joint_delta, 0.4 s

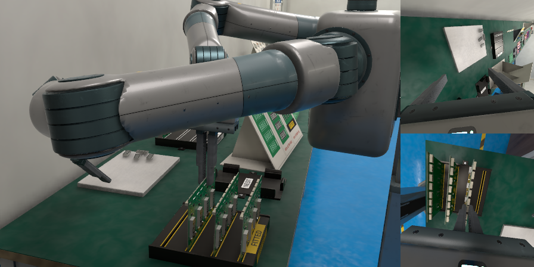R joints 102 -19 -99 105 -83 74 23, 315 231 134, 1 1 -100, 99 16 1, 8. L joints 84 62 -92 104 -56 55 -152, 575 223 144, 2 -71 -71, 1 -71 71, 128. Torso joints 667. Base. Camera -68 1005 516, 44 -85 -30, -89 -46 1

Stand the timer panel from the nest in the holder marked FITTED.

R501489485495501492503492 B500500500
